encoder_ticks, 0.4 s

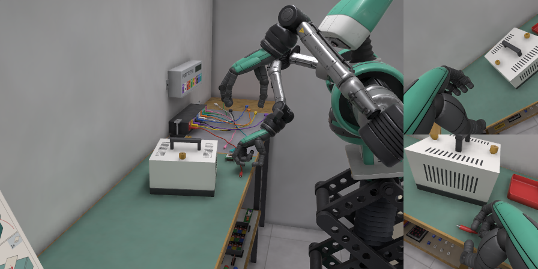R joints 114 27 -123 132 -151 56 -43, 388 66 25, -4 45 -89, 100 8 0, 9, tips 18 30 106, 18 64 108, 6 44 74, -10 40 66, -22 39 59. L joints -31 85 87 131 94 -96 36, 373 332 308, 0 0 -100, -100 0 0, 61, tips 15 -9 125, 21 -85 126, 4 -85 125, -12 -86 122, -27 -87 110. Torso joints 190. Base. Camera 247 1326 538, 22 -93 -30, -97 -23 1
3348,2351,651,3548,331,2686,1554,9,18,30,106,18,64,108,6,44,74,-10,40,66,-22,39,59,1695,3011,3035,3541,3121,952,2458,61,15,-9,125,21,-85,126,4,-85,125,-12,-86,122,-27,-87,110,190,0,0,2048

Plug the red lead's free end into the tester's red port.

3332,2357,637,3509,315,2651,1540,7,18,32,106,18,62,107,6,44,74,-10,40,65,-22,39,60,1695,3011,3035,3540,3121,952,2458,61,15,-9,125,21,-84,126,4,-84,125,-12,-86,122,-27,-87,109,190,0,0,2048
